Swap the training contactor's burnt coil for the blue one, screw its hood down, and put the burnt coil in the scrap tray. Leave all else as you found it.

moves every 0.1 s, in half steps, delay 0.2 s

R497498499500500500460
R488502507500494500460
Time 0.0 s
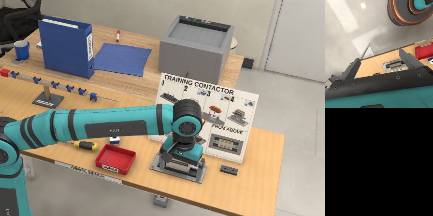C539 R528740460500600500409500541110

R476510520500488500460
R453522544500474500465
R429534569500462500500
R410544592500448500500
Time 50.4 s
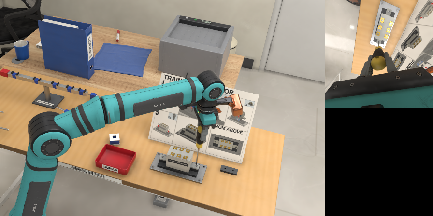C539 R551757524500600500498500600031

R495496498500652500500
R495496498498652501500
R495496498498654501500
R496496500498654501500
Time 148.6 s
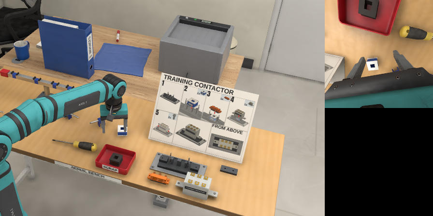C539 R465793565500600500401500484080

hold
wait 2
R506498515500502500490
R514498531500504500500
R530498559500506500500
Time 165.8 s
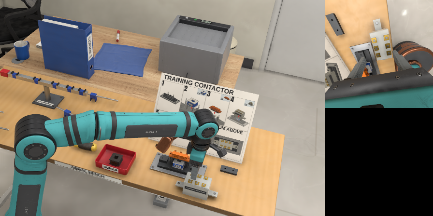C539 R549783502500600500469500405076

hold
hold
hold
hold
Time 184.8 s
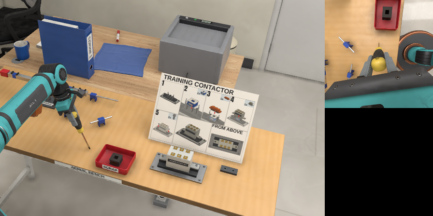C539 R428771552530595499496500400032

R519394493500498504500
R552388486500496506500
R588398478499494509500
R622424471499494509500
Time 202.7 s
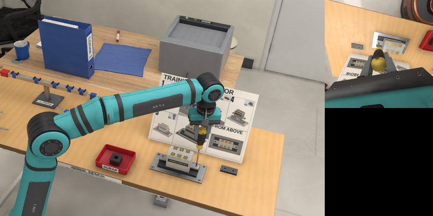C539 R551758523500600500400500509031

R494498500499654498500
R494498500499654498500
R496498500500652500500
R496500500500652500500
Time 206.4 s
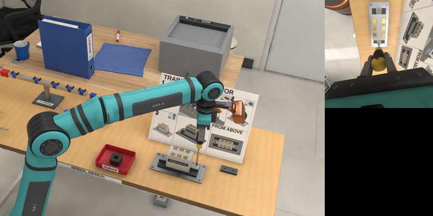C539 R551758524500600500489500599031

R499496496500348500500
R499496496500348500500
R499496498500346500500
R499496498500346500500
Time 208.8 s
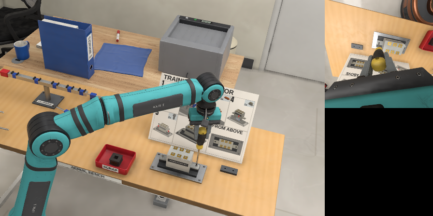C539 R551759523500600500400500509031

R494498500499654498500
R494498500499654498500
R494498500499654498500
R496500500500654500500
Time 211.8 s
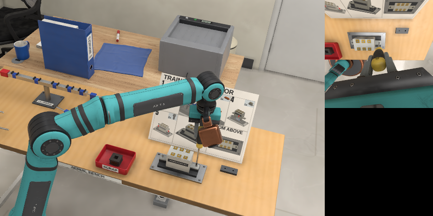C539 R551758524500600500599500512031

R495496498500348500500
R495496498500348500500
R497496497502346499500
R497496497502346499500
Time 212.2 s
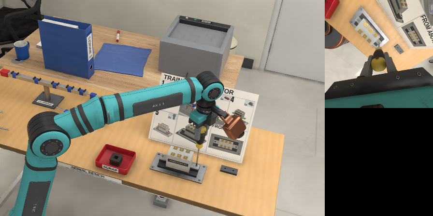C539 R551758524500600499558501581031

R498496494502346499500
R498496494500348500500
R499496496500348500500
R499496498500348500500
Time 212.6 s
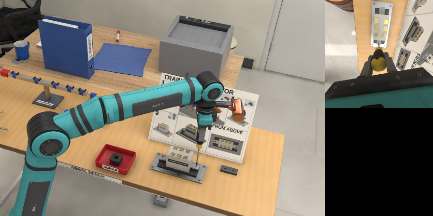C539 R551758524500600500479500598031

R499496498500346500500
R499496498500346500500
R499496498500346500500
R499496498501346502500
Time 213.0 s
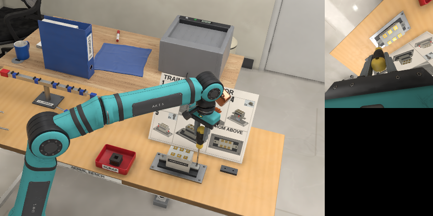C539 R551758523501600500413501550031

R499496498499348503500
R500498500498348501500
R498498501498348501500
R498496501500346500500
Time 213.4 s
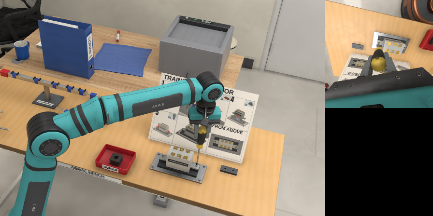C539 R551758523500600500405500470031

R498496501500346500500
R498500501500348500500
R498504501498366501500
R498506501498442501500
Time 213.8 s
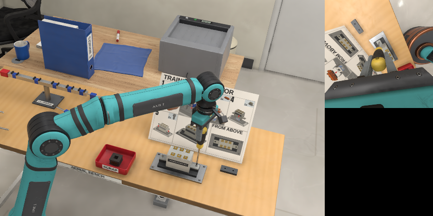C539 R552758524500600501458501409031

R497504499498528501500
R497500497500600500500
R497500497500634500500
R497502497500648500500
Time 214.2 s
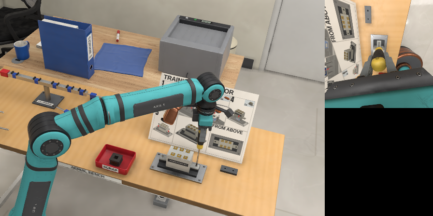C539 R552758524500600500485500401031

R497500497500652500500
R495500498500654500500
R495500498502654499500
R495500498502654499500
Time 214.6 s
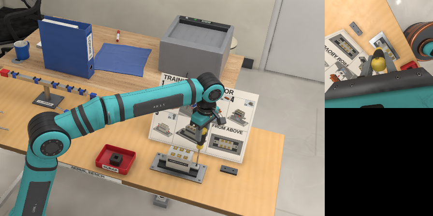C539 R552759524500600500420500440031

R495498498502654499500
R495498498500654500500
R494500500500654500500
R494498500499654498500
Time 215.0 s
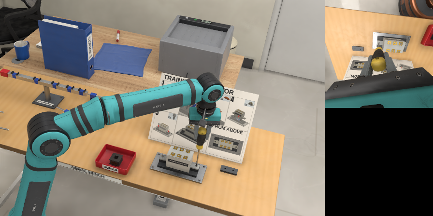C539 R551759523500600500402500519031

R494498500499654498500
R496498500500654500500
R496500501500654500500
R496498501500654500500
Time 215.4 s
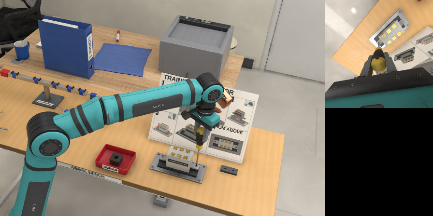C539 R551759524500600500449500586031

R496498501498652501500
R496498501500652500500
R498498501500652500500
R498498501500654500500
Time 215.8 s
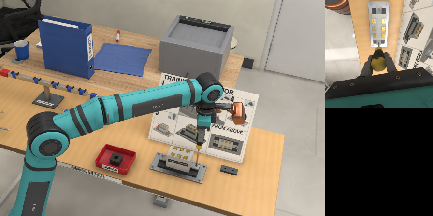C539 R551759524500600501529499596031

R498498501498654501500
R500498500498654501500
R500498500500652500500
R500498500500652500500
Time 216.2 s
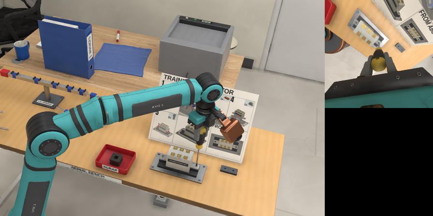C539 R551759524501600500590499543031

R499498498500646500500
R499498498500608500500
hold
hold
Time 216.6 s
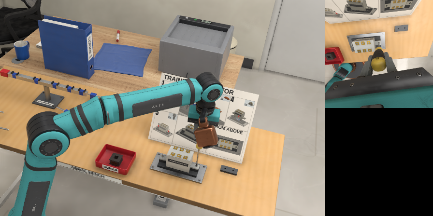C539 R551759524501600500593499464031

R497498499500508500500
hold
hold
hold
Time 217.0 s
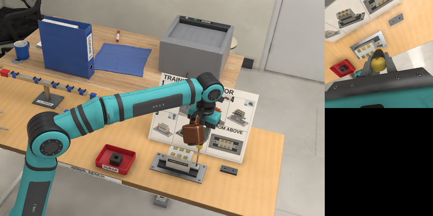C539 R551759524500600500585500448031

R497494499
R497490499500492500500
R497488499500454500500
R496490500500408500500
R496492500500372500500
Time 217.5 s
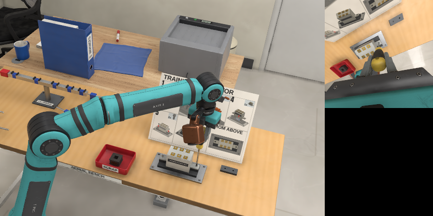C539 R551758524500600500588500452031

R496496500500356500500
R495496498499350498500
R495496498499348498500
R495496498499348498500
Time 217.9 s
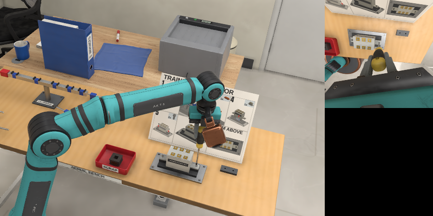C539 R551758524500600500597500522031

R495496498500348500500
R497496497500346500500
R496496495502346499500
R496496495502346499500
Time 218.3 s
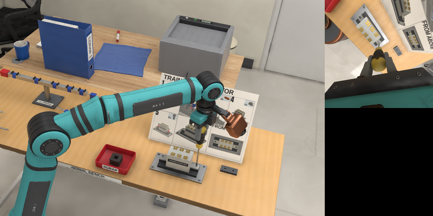C539 R551758524500600499549501587031

R496496495502348499500
R497496497500348500500
R499496496500348500500
R499496498500346500500
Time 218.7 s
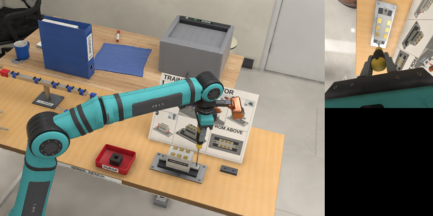C539 R551758524500600500469500595031

R499496498500346500500
R499496498500346500500
R499498498500348500500
R499498498500348500500
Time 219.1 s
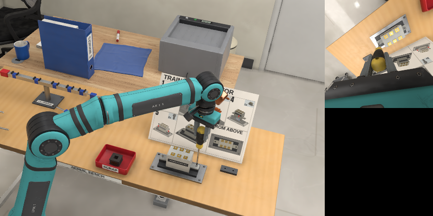C539 R551758523501600500409501541031

R499498498500348500500
R500496500498346501500
R500496500498346501500
R501496502498346501500
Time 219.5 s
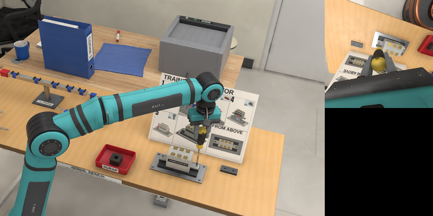C539 R551758523501600500408501460031

R498498501498348501500
R498500501498350501500
R496504501498366501500
R498504501498440501500
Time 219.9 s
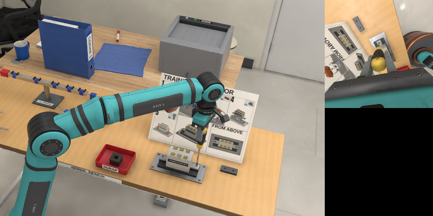C539 R552758524501600500468500405031

R497504499500528500500
R497500497500600500500
R497500497500634500500
R497502497500648500500
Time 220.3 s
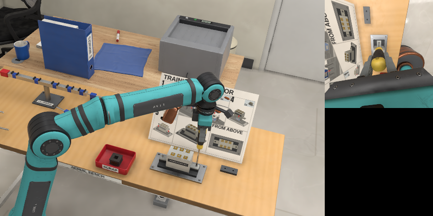C539 R552759524500600500477500403031

R497500497500652500500
R494498496502654499500
R494500496502654499500
R495500498502654499500
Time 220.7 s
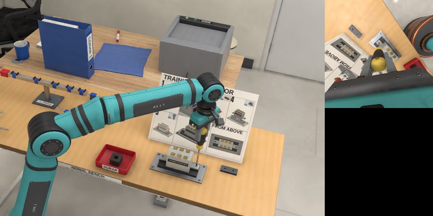C539 R552759524500600500414500449031

R495498498500654500500
R496498500500654500500
R496500500500654500500
R494498500500654500500
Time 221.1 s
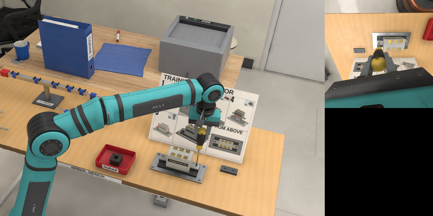C539 R551759523500600500405500530031

R494498500499654498500
R496498501500654500500
R496500501500652500500
R496498501500652500500
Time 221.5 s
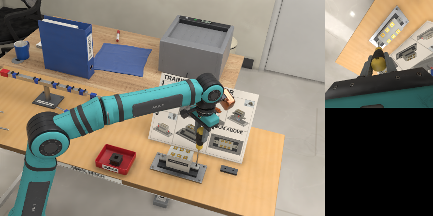C539 R551759524500600500458500591031

R496498501500652500500
R496498501500654500500
R498498501500654500500
R498498501500654500500
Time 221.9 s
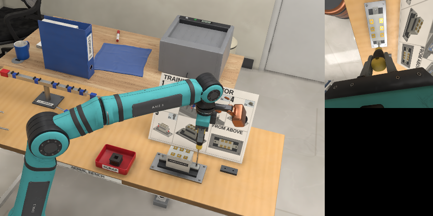C539 R551759524500600501539499592031

R498498501500652500500
R500498500500652500500
R500498500501652502500
R500498500501654502500
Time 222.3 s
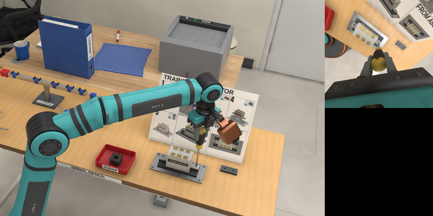C539 R551759524501600500594499533031

R500498500501646502500
R499498498500608500500
hold
hold
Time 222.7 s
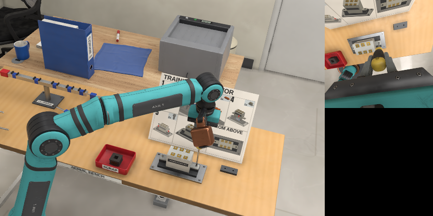C539 R551759524501600500590499457031

R497498499500508500500
hold
hold
hold
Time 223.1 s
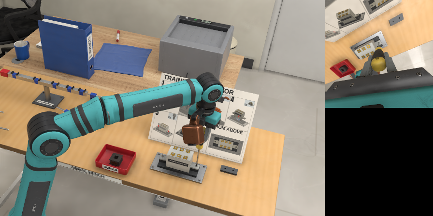C539 R551759524500600500585500448031

R497494499
R497490499500492500500
R497488499500454500500
R496490500500408500500
R496494500500372500500
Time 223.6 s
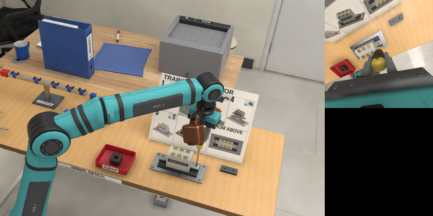C539 R551758524500600500588500452031

R495496498500356500500
R495496498499350498500
R495496498499348498500
R495496498499348498500
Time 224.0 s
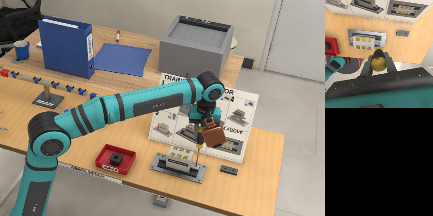C539 R551758524500600500597500522031

R495496498500348500500
R495496498500346500500
R497496497502346499500
R497496497502346499500
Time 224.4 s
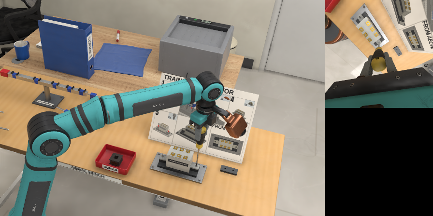C539 R551758524500600499549501587031

R498496494502348499500
R499496496500348500500
R499496496500348500500
R499496498500346500500
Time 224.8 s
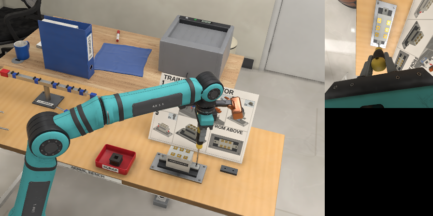C539 R551758524500600500469500595031

R499496496500346500500
R499496498500346500500
R499496498500348500500
R499496498500348500500
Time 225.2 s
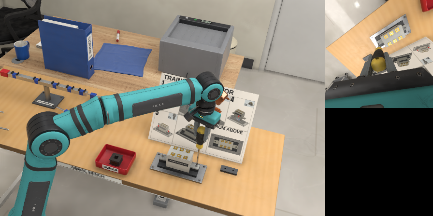C539 R551758523501600500409501541031

R500498500500348500500
R500496500498346501500
R498496501498346501500
R498496501498346501500
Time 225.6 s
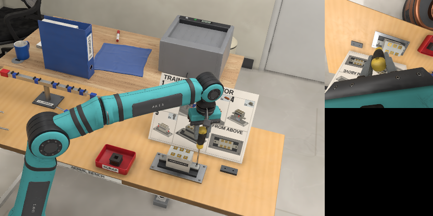C539 R551758523501600500408501460031

R498498501498348501500
R498500501498350501500
R498504501498366501500
R498506501498442501500
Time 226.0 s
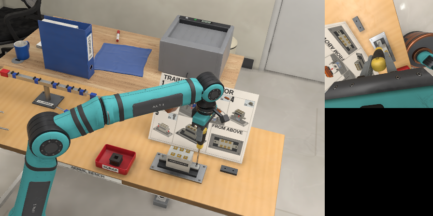C539 R552758524501600500468500405031

R497506499500530500500
R497502497500602500500
R497502497500636500500
R497502497500648500500
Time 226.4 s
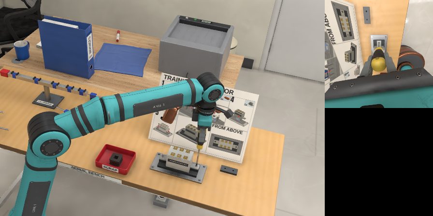C539 R552759524500600500476500403031

R497502497500652500500
R495500498502654499500
R494500496502656499500
R495500498502656499500
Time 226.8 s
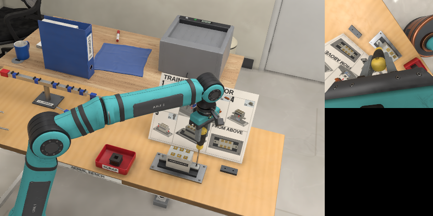C539 R551759524500600500414500450031

R495500498500654500500
R496500500500654500500
R496500500500654500500
R496500500500656500500
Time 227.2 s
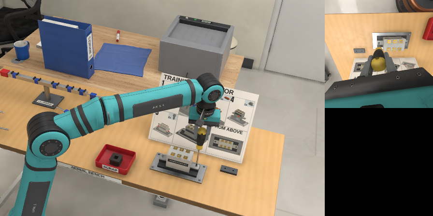C539 R551759523500600500405500530031

R494500500499652498500
R496500500499634498500
R496500500499614498500
R496500500500598500500
